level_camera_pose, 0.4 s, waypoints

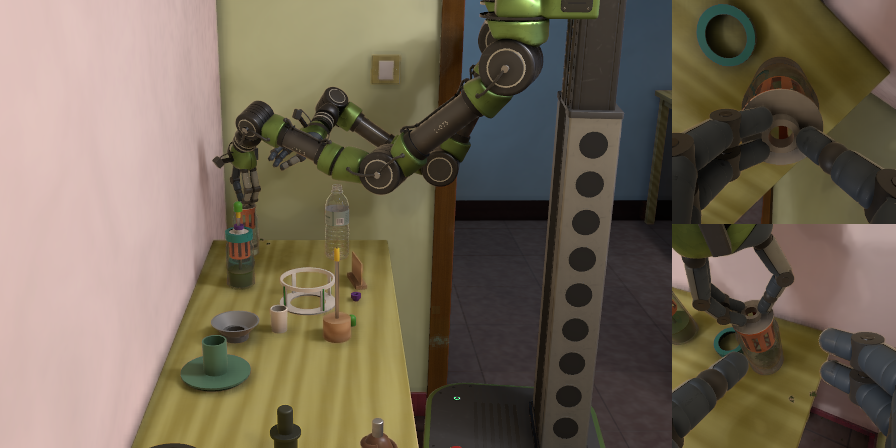R -149 598 2179, -75 56 -36, -44 0 90, 46, tips 0 -32 145, 12 31 146, -12 31 146. L -238 672 2088, -1 100 2, -56 -2 83, 16, tips 0 17 144, 12 -16 146, -12 -16 146. Camera 823, 0 33 94, 100 0 0
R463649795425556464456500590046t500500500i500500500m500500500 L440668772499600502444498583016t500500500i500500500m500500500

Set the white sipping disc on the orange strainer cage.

R463650795425556464456500590046m500499500 L440668772499600502444498583018t500502500i500498500m500498500
